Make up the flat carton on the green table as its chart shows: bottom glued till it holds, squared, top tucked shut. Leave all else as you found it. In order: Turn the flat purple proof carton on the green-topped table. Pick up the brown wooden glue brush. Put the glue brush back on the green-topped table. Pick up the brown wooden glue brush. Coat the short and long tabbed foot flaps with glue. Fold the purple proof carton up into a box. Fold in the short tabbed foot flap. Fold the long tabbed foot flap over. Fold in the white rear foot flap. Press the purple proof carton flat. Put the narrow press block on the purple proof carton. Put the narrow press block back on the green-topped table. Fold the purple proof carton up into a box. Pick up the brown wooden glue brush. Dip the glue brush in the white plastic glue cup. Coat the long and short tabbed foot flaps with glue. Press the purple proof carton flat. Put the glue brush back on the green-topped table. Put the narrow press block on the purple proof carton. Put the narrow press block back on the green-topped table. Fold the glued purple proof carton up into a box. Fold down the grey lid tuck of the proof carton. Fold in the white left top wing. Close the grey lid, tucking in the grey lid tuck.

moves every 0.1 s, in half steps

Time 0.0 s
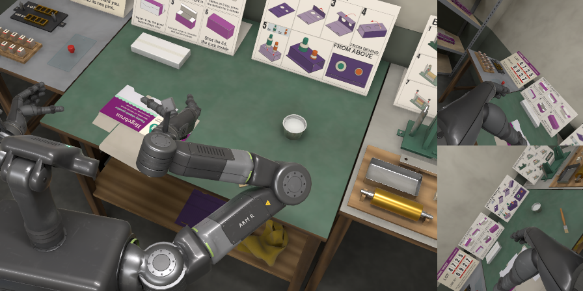C554 R478713435456524586587536534096t515488623i521606624m504606625r487607622l472604602e545727385 L391749469578517561562494422096t515512623i521394624m504394625r487393622l472396602e331800387

R499498498 L499498498
R499492496 L499492498e512502498
R500480494e500484494 L499480496e534502495
R500464494502500499500e499468485 L501462496502500499500e552494491
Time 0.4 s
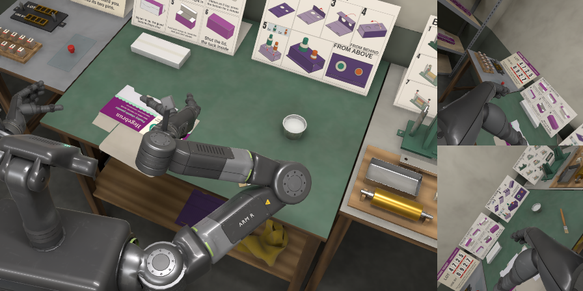C554 R478711435456524586587536534096t515488623i521606624m504606625r487607622l472604602e545725385 L391746469578517561562493422096t515512623i521394624m504394625r487393622l472396602e334800387

R500450494e500456481 L500448494e557480489
R500438494e499446479 L501438496e557468493
R499434496e497444480 L499434498e554460498
R499442498e499448479 L500442500e545456495
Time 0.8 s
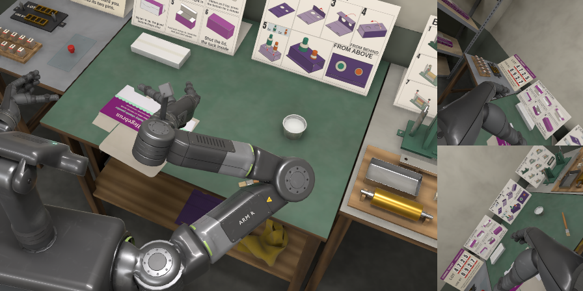C554 R478700434456524587587535535096t515488623i521606624m504606625r487607622l472604602e544716382 L391735468578517561562494422096t515512623i521394624m504394625r487393622l472396602e344794386

R500448500e500450481 L500448500e537456491
R500452500e500454481 L500454500e530458488
R500452500e499456484 L499452498e530458488
R500454500e499456485 L499454498e530456488
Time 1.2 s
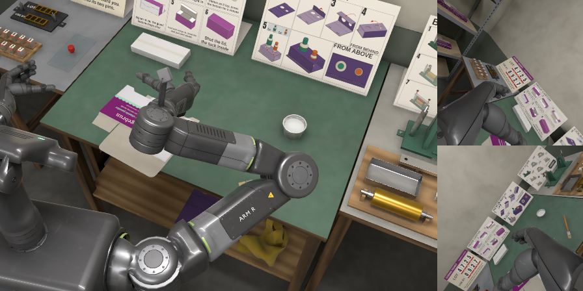C554 R478690434456524587587535534096t515488623i521606624m504606625r487607622l472604602e544706378 L391726468578517561562494422096t515512623i521394624m504394625r487393622l472396602e351786384

R500454500e499458485 L500454500e530456490
R500454500e498456488 L500454500e533456491
R501456502e499458490 L500456500e535456490
R501462502e499462490 L498462501e535458486
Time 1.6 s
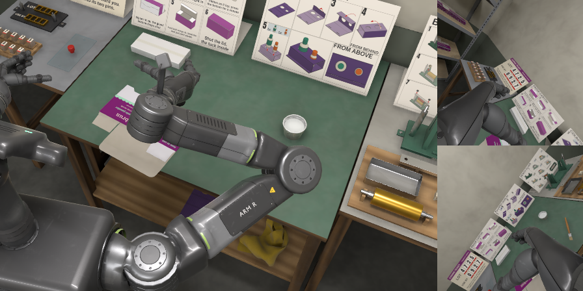C554 R478682435456524587587535534096t515488623i521606624m504606625r487607622l472604602e544698376 L391717469578517561562494422096t515512623i521394624m504394625r487393622l472396602e357778382

R499472503e501468489 L501472502498500501500e537464479
Re500484494 Le535480484
R500496500498500501500 L500496500
R500500500
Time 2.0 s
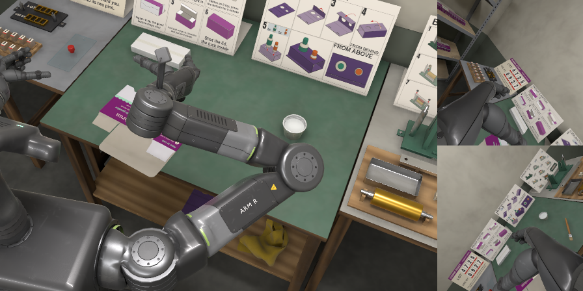C554 R478680435456524586587536534096t515488623i521606624m504606625r487607622l472604602e544695374 L391715469578518560562494422096t515512623i521394624m504394625r487393622l472396602e363773379

hold
hold
hold
B503499497
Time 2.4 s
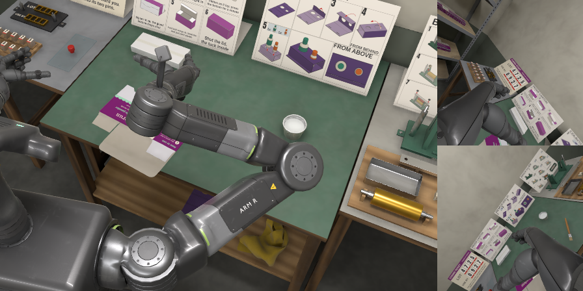C554 R478680435456524586587536534096t515488623i521606624m504606625r487607622l472604602e544694375 L391715469578518561562494422096t515512623i521394624m504394625r487393622l472396602e363773380

B513497488
B527493474
B540489461
B549486452
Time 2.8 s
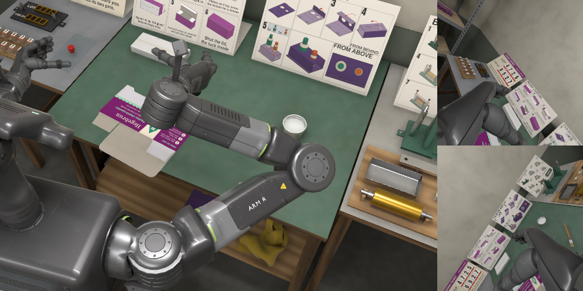C554 R491680441463524590589536527096t515488623i521606624m504606625r487607622l472604602e550695375 L407715481582517554556494417096t515512623i521394624m504394625r487393622l472396602e370773392

B555485447
B554485448
B546487455
B533490467
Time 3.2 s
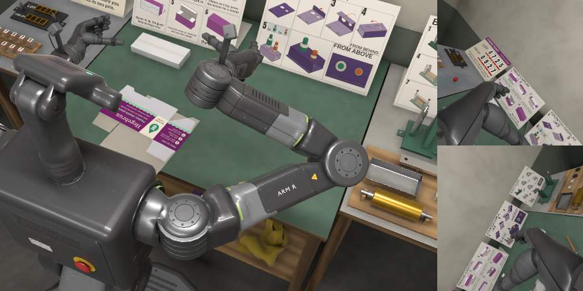C554 R517681451476525594592536514096t515488623i521606624m504606625r487607622l472604602e566694376 L439716502589518542544493410096t515512623i521394624m504394625r487393622l472396602e390773418

B520495481
hold
hold
hold
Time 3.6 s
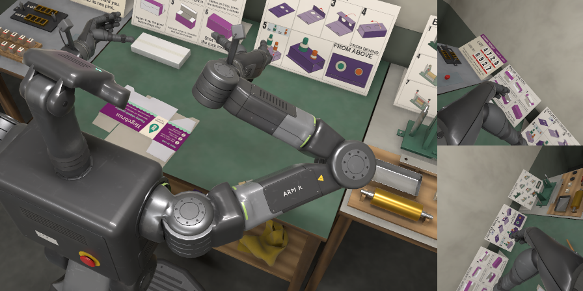C554 R519679449478524594593536513096t515488623i521606624m504606625r487607622l472604602e569694376 L443715503590517540542494409096t515512623i521394624m504394625r487393622l472396602e395773423

hold
hold
hold
hold
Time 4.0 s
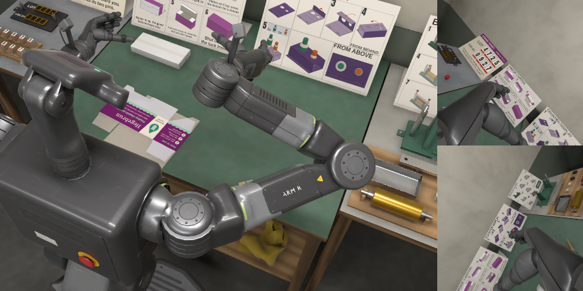C554 R520680451478524594592536512096t515488623i521606624m504606625r487607622l472604602e569694376 L444715504590518540542494409096t515512623i521394624m504394625r487393622l472396602e395773424

hold
hold
E504507
E515526
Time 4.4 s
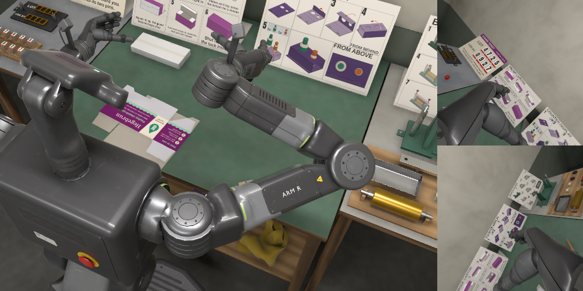C554 R520680450478524594592536512096t515488623i521606624m504606625r487607622l472604602e569694376 L443715504590517540542494409096t515512623i521394624m504394625r487393622l472396602e395773424

E527545
E531551
E523538
hold
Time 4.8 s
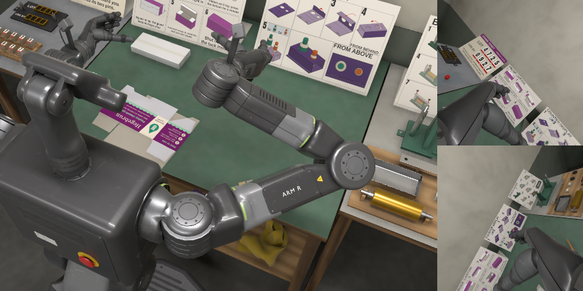C554 R520680450478524594592536512096t515488623i521606624m504606625r487607622l472604602e569694376 L443715504590518540542494409096t515512623i521394624m504394625r487393622l472396602e395773424

hold
hold
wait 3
Lt501500500i500499500
Lt520488503i501493497m500496500r500499500
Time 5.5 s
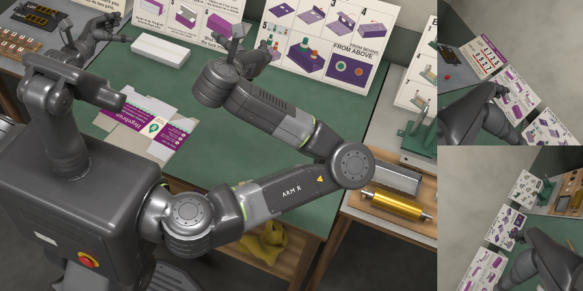C554 R520680450478524594592536512096t515488623i521606624m504606625r487607622l472604602e569694376 L443715504590518540542494409096t516512623i521394624m504394625r487393622l472396602e395773424

Lt550458495i502483492m500486497r499491497l499498499
Lt558429477i504469479m500466488r498484494l495492495
Lt533413458i504471478m500466485r496471483l491486489
Lt493423456m500473483l491486486
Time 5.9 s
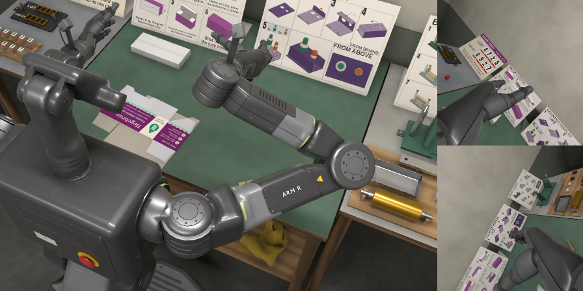C554 R520680450478524594592536512096t515488623i521606624m504606625r487607622l472604602e569694376 L443715504590518540542494409052t580429593i525365607m504358613r484369610l465385595e395773424

Lt478454473i502491491m501486488r498486489l494491490
Lt482482491r499495495l497496495
Lt492498502i502500500m500509508r499500500
Lt494507510i502510509m500555523r501526515l500509506
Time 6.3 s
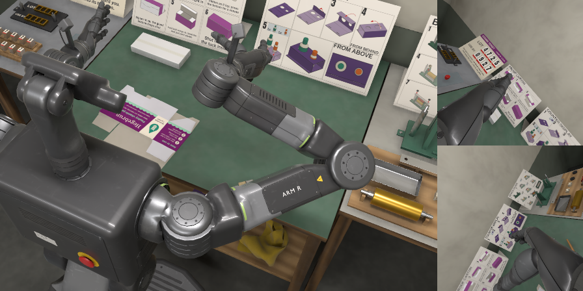C554 R520680450478524594592536512096t515488623i521606624m504606625r487607622l472604602e569694376 L443715504590518540542494409025t558399578i527363605m504356611r483362604l461382591e395773424

Lt489515515i502521515m500600500r505580510l506548514
Lt480519514i502519512m501593455r507597470l515577489
Lt480515509i501517509m502552441r505566442l515566458
Lt486507502i500509504r502523452l514529453
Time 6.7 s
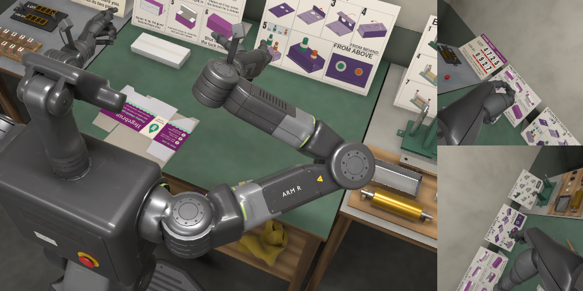C554 R520680450478524594592536512096t515488623i521606624m504606625r487607622l472604602e569694376 L443715504590518540542494409000t536419594i529387620m505460573r490463572l478463572e395773424

Lt494503500l504503473
Lt499503501i500502501m500499494r500500496l500498492
Rt501500500i500501500 Lm500499496r500499495l500499496
Rt520512503i501507497m500504500r500501500 Lt500502501
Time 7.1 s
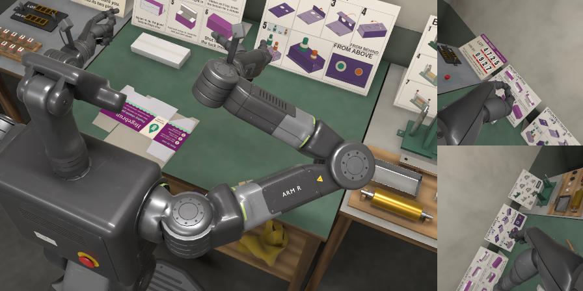C554 R520680450478524594592536512096t516488623i521606624m504606625r487607622l472604602e569694376 L443715504590518540542494409000t533422595i529390622m505460564r490463561l478462556e395773424

Rt550542495i502517492m500514497r499509497l499502499 Lt500501500r500500498
Rt558571477i504531479m500534488r498516493l495508495 Lr500500499
Rt533587458i504529478m500533485r496529483l491514489
Rt493577456m501527483l491514486
